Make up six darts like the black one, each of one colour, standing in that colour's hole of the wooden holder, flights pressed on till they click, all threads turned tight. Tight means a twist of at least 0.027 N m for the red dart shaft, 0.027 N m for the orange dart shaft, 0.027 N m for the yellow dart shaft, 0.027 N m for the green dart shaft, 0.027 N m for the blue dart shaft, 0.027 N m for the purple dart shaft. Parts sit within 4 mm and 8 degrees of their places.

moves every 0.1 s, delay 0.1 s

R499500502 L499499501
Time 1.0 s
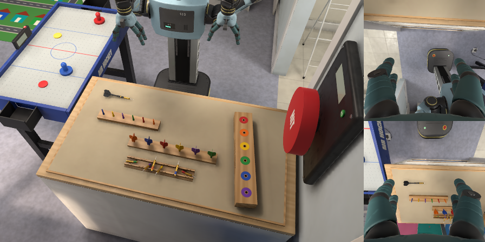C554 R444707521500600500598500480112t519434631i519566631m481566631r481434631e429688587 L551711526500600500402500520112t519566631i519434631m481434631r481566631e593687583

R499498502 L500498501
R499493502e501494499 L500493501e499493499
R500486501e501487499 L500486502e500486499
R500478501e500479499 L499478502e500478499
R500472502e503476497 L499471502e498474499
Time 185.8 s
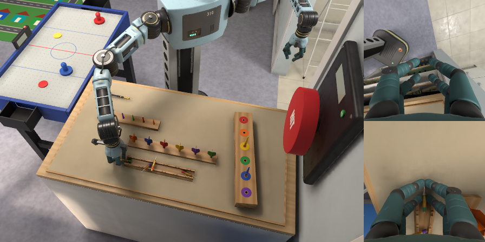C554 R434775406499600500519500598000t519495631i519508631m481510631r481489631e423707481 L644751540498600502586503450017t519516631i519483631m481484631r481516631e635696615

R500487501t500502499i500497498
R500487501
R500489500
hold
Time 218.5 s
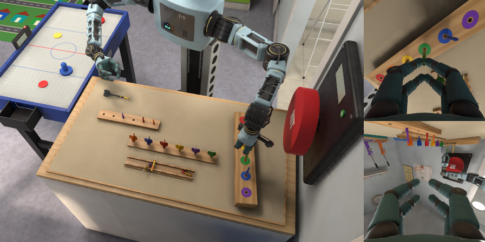C554 R423742499557492418582500557016t519484631i519516631m481516631r481484631e393716615 L564746402499600503435502424000t519507631i519491631m481495630r481505630e594692471

L500512502
L501512502
L500510501
L500507501
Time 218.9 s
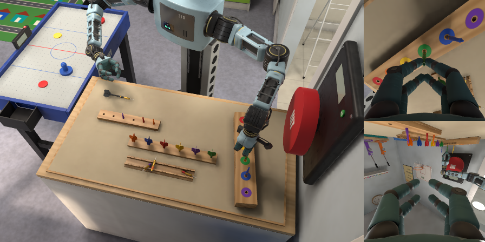C554 R423742499557492418582500557016t519484631i519516631m481516631r481484631e393716615 L564750402499600502435501424000t519507631i519491631m481495630r481505630e595693471

hold
hold
hold
hold
L502502502500511500500
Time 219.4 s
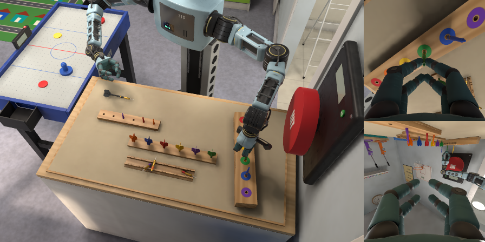C554 R423742499557492418582500557016t519484631i519516631m481516631r481484631e393716615 L564751402499600502435501424000t519507631i519491631m481495630r481505630e594693471

L503502504500525500500
L506502505500544500500
L509502506500559500500
L512502505501569500500t500486493i500523487
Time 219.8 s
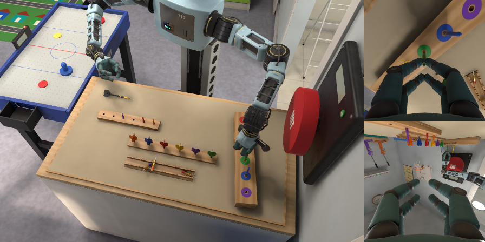C554 R423742499557492418582500557016t519484631i519516631m481516631r481484631e393716615 L564751403500600501419501441000t519507631i519491631m481495630r481505630e595694472

L513502504501573500500
L513502501501575500500
L512502498500575500500e501499503
L511502495500575500500e500497501
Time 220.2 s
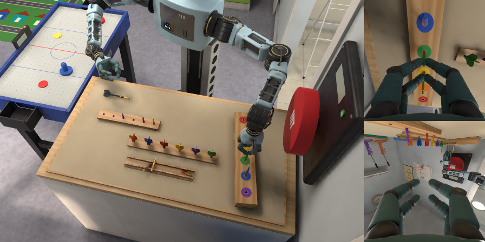C554 R423742499557492418582500557016t519484631i519516631m481516631r481484631e393716615 L568751404501600501402501520000t519507631i519491631m481495630r481505630e597695473

L510502494500574500500
L508502492500574500500
L507502490500574500500
L504502489500575499500
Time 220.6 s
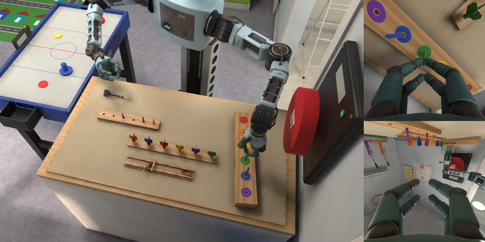C554 R423742499557492418582500557016t519484631i519516631m481516631r481484631e393716615 L571751401501600499452501588000t519507631i519491631m481495630r481505630e598695474

L501502489500575499500
L498502489500575499500
L496502490499574500500e489494491
L494502491499574500500
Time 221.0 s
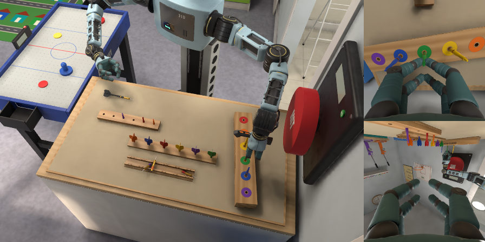C554 R423742499557492418582500557016t519484631i519516631m481516631r481484631e393716615 L572751397500600498537502593000t519507631i519491631m481495630r481505630e595694471

L492502493499574500500
L490502495499574499500
L489502497499575499500
L489502500499575499500
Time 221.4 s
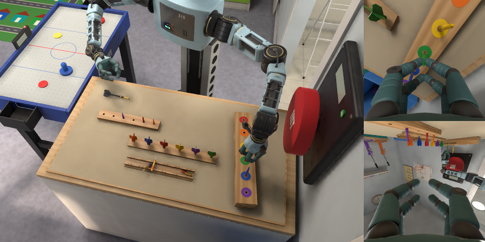C554 R423742499557492418582500557016t519484631i519516631m481516631r481484631e393716615 L569751395498600498595502532000t519507631i519491631m481495630r481505630e592693469

L489502502499575500500e495498496
L490502505499574500500
L490502507499574500500
L492502509499574500500
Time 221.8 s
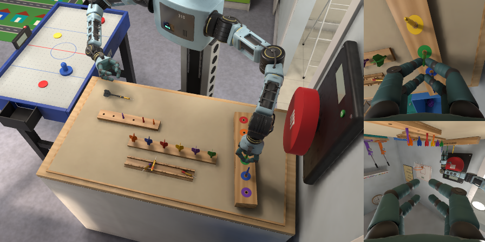C554 R423742499557492418582500557016t519484631i519516631m481516631r481484631e393716615 L565751395497600499585502448000t519507631i519491631m481495630r481505630e590692468

L494502511500575500500
L497502512500575500500
L499502512500571500500e506501505
L500502509500550500500e505500504
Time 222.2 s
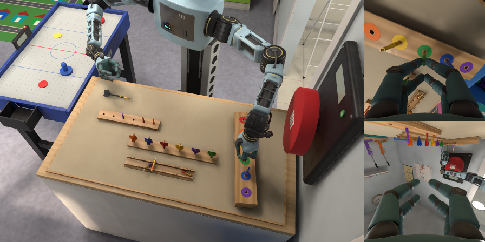C554 R423742499557492418582500557016t519484631i519516631m481516631r481484631e393716615 L563751398498600501514501401000t519507631i519491631m481495630r481505630e591693469

Le502498502
L501502503500509501500
L501502501
hold
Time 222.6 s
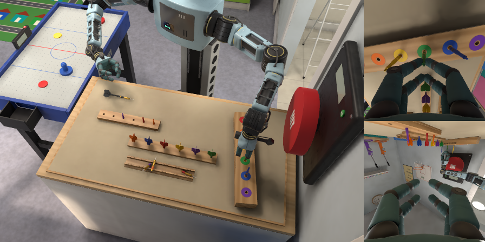C554 R423742499557492418582500557016t519484631i519516631m481516631r481484631e393716615 L563751400499600501471501404000t519507631i519491631m481495630r481505630e593693470

hold
Lt500493497i500512494m500510495r500490495
Lt500501500i500501500m500499500r500499500
Lt500502500i500498500m500498500r500502500
Lt500504500i500496500m500496500r500504500
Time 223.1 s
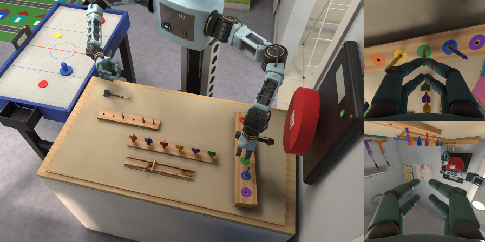C554 R423742499557492418582500557016t519484631i519516631m481516631r481484631e393716615 L563751400498600501471501404002t519508631i519490631m481494630r481506630e593693470

Lt500507500i500493500m500493500r500508500
Lt500507500i500493500m500493500
Lt500504500i500497500r500506501
Lm500496500
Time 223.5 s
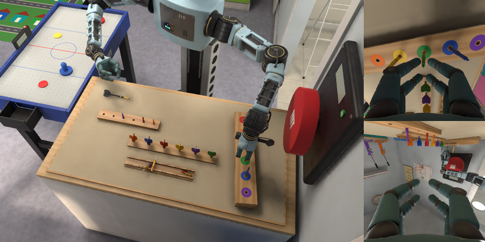C554 R423742499557492418582500557016t519484631i519516631m481516631r481484631e393716615 L563752400498600502471501404016t519516631i519484631m481487631r481513630e593693470

hold
hold
L500497501r500501500
L500493502
L500487502
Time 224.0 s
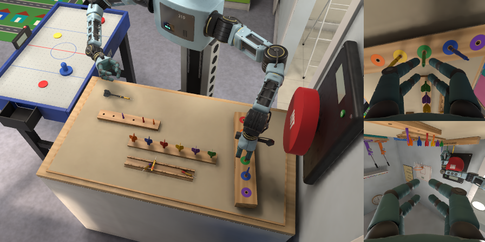C554 R423742499557492418582500557016t519484631i519516631m481516631r481484631e393716615 L563752400498600502471501404016t519516631i519484631m481484631r481515631e593693470

L500480502
L499480503
L497485506
L490493515
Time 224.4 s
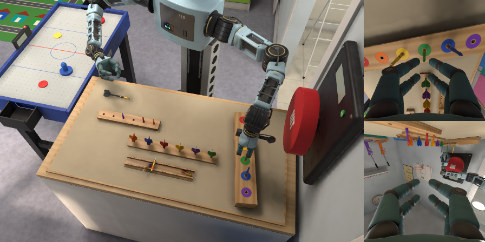C554 R423742499557492418582500557016t519484631i519516631m481516631r481484631e393716615 L563746400498600502471501404016t519516631i519484631m481484631r481516631e593692470

L482498527
L474503541
L467508552
L464512558
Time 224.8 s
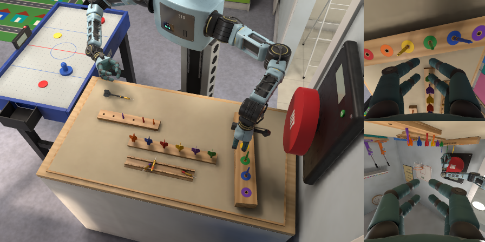C554 R423742499557492418582500557016t519484631i519516631m481516631r481484631e393716615 L558745407498600501471501404016t519516631i519484631m481484631r481516631e597694473

L463513558
L468512550
L475509539
L484506526
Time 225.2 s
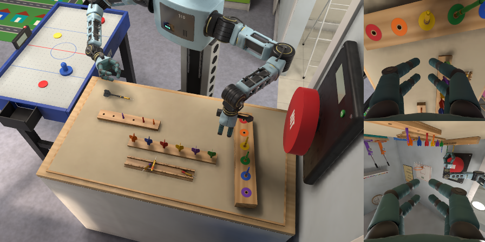C554 R423742499557492418582500557016t519484631i519516631m481516631r481484631e393716615 L546749426499600500471500404016t519516631i519484631m481484631r481516631e602698478

L492503514
hold
hold
L500500501
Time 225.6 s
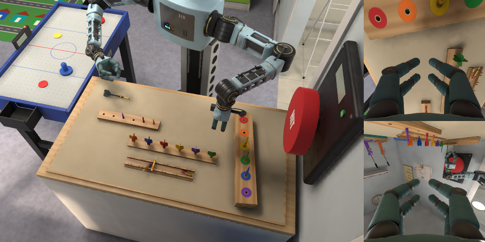C554 R423742499557492418582500557016t519484631i519516631m481516631r481484631e393716615 L542751432498600501471501404016t519516631i519484631m481484631r481516631e603698479

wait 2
B500500504
B500500510
B500500518
B500500525
